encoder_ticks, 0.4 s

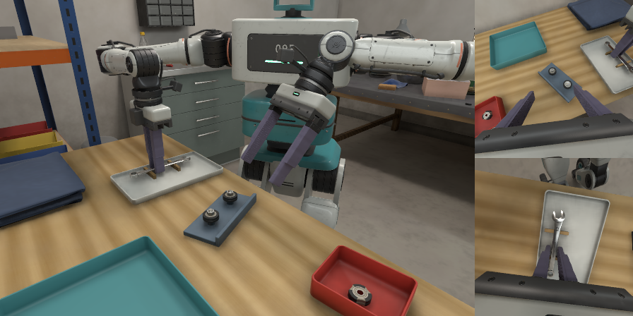R joints 78 65 -77 124 -93 94 -93, 369 -269 824, 0 1 -100, 48 87 0, 18. L joints 93 43 -87 129 -111 67 48, 443 36 909, 44 -40 -81, -68 -74 0, 102. Torso joints 264. Base. Camera 964 186 1175, -85 -33 -42, -36 93 0
2935,2790,1168,3460,991,3117,992,18,3106,2532,1060,3513,781,2814,2599,102,264,0,0,2048

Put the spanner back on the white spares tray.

2937,2790,1169,3463,991,3120,994,30,3107,2532,1060,3513,781,2814,2599,102,264,0,0,2048
